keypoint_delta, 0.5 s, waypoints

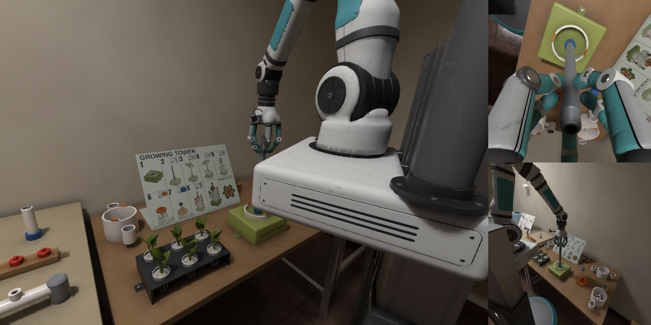R 77 185 771, 0 100 0, -14 0 99, 27, tips 0 -21 146, 20 -6 146, 13 17 146, -13 17 147, -21 -7 146. Base. Camera 1254, 1 30 95, 100 -5 0

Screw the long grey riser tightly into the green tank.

R500500499522501524478501478t500504500i496501500m497496500r504496499l505502500 B500500500
